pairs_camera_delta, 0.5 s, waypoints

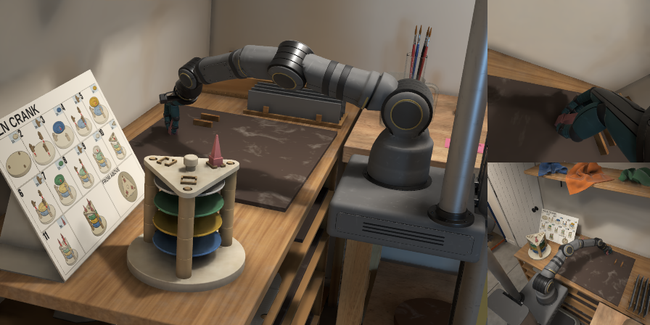R -191 -92 2004, -8 90 42, -41 -42 81, 16, tips 13 26 104, 18 54 105, 3 55 105. Base. Camera 1589, 6 -92 -39

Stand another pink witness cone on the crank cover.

position x=+4 y=-55 z=-30 rotation rx=+0.5 ry=-1.2 rz=-0.8 grip=-15 thumb thumb_x=+1 thumb_y=+10 thumb_z=-3 index index_x=+0 index_y=-8 index_z=-2 middle middle_x=+0 middle_y=-4 middle_z=-1 | base forward=+0 left=+0 turn_left=+0.0
